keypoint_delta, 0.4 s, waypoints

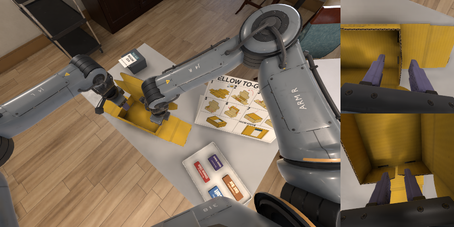R -48 626 208, -1 100 0, 39 0 92, 30. L -248 604 284, 3 100 5, -82 0 57, 50. Base. Head -20 69. Camera 1507, 0 93 36, 100 0 0

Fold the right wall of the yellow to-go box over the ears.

R504507502499501494503501503 L499558511492501489505500513 B500500500
